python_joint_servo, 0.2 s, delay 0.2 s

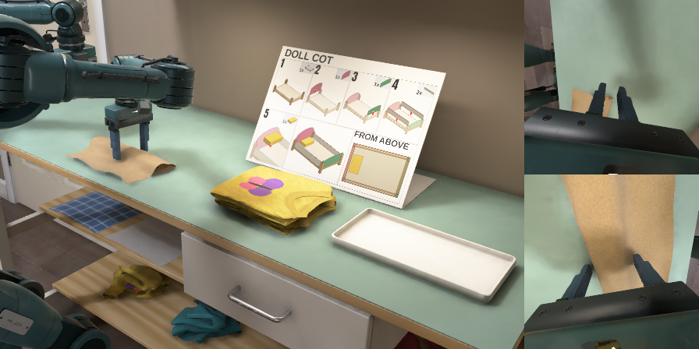R joints 77 15 -92 86 81 -85 -18, 445 -8 20, -5 0 -100, -100 0 5, 75. L joints 88 48 -86 106 89 -93 -32, 449 206 125, 0 1 -100, 100 0 0, 21. Torso joints 315. Base. Camera -375 -1116 568, 70 58 -41, 64 -77 1
right.servo_j([1.351, 0.254, -1.605, 1.507, 1.411, -1.480, -0.312])
right.gripper.move(0.075)
left.servo_j([1.529, 0.840, -1.508, 1.848, 1.546, -1.617, -0.563])
left.gripper.move(0.021)
torso.move(0.315)
base.move(0.000, 0.000, 0.000)

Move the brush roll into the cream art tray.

right.servo_j([1.346, 0.247, -1.609, 1.490, 1.401, -1.471, -0.321])
right.gripper.move(0.052)
